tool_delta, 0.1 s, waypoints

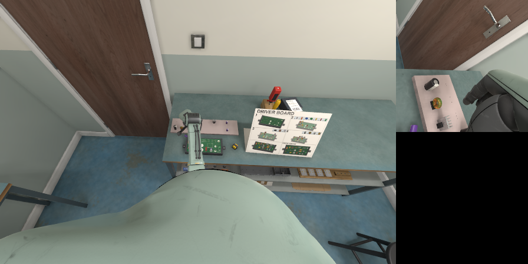R -63 841 595, 19 97 15, -53 -3 85, 61, tips 19 4 151, 20 115 151, 8 52 88, -13 48 77. Base. Camera 936, 0 84 54, 100 0 0

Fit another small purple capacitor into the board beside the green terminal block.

R500500499500499500516t500483496i500505499m500500502r500500502 B500500500
